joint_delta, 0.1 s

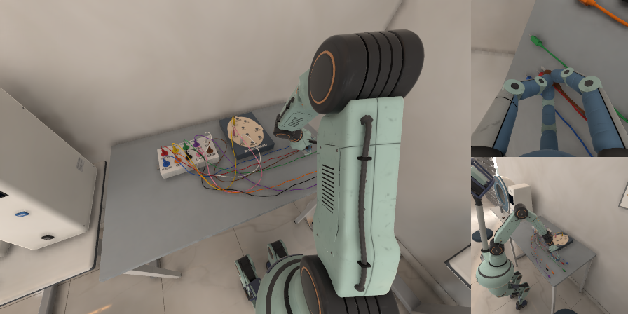R joints 19 25 115 -73 40 -46, 390 -324 58, -1 -70 -71, 0 71 -70, 2, tips 0 -3 145, 12 4 147, -11 4 147. Torso joints 208. Base. Head -22 52. Camera 46 182 629, 57 -23 -79, -37 -93 0

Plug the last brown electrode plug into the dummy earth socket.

R501508499491497511502t500510494i479491487m521490487 B500500500
